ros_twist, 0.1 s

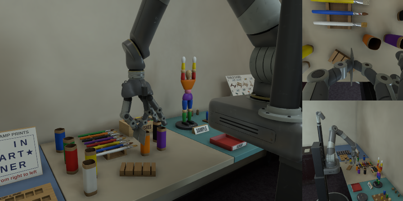R 398 282 153, 0 -1 -100, 9 -100 1, 0, tips 0 -12 175, 30 103 172, 0 9 177, -30 104 172. Base. Camera -312 593 403, 87 -45 -20, -46 -89 0

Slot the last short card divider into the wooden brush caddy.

twist: {linear: {x: 0.122, y: -0.076, z: 0.045}, angular: {x: 0.01, y: 0.00, z: 1.30}}
gripper: {position: 0.000}
thumb: {thumb_x: 0.000, thumb_y: 0.000, thumb_z: 0.000}
index: {index_x: 0.000, index_y: -0.017, index_z: 0.003}
middle: {middle_x: 0.000, middle_y: 0.000, middle_z: 0.000}
ring: {ring_x: 0.000, ring_y: 0.000, ring_z: 0.000}
cmd_vel: {linear: {x: 0.000, y: 0.000}, angular: {z: 0.00}}
